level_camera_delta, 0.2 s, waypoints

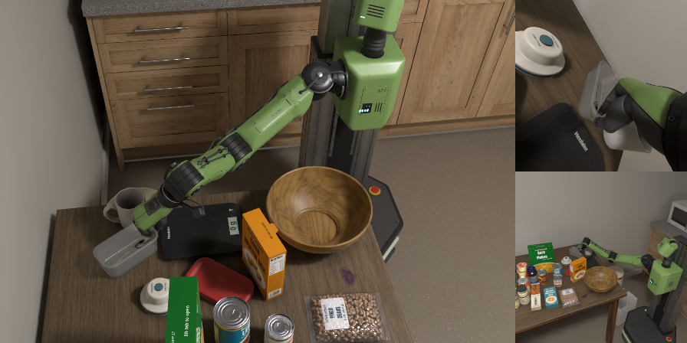R -254 1203 920, -9 96 25, -89 3 -46, 0, tips 15 37 124, 17 52 125, 6 45 62, -10 43 56. Camera 1255, 1 72 69, 100 -2 0

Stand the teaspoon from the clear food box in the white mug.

R500501501500500499500t500499500i500502500m500500500r500500500
